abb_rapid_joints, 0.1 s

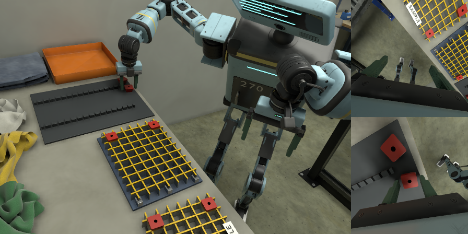R joints 92 124 -86 122 92 -65 -46, 205 -587 34, -1 -1 -100, -70 71 0, 52. L joints 133 15 -78 78 99 -107 65, 540 59 257, 0 0 -100, 0 -100 0, 110. Torso joints 361. Base. Camera 1146 19 730, -74 -28 -61, -42 90 10
T_ROB_R: MoveAbsJ [92.4,124.5,-86.5,122.4,92.1,-65.5,-46.4], vmax, fine, tool0;
T_ROB_R: g_MoveTo 52.3;
T_ROB_L: MoveAbsJ [133.1,15.5,-78.2,78.3,99.3,-107.1,65.5], vmax, fine, tool0;
T_ROB_L: g_MoveTo 110.0;
Set_torso [360.6];
Set_base [0.0,0.0,0.0];

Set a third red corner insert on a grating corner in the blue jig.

T_ROB_R: g_MoveTo 12.3;
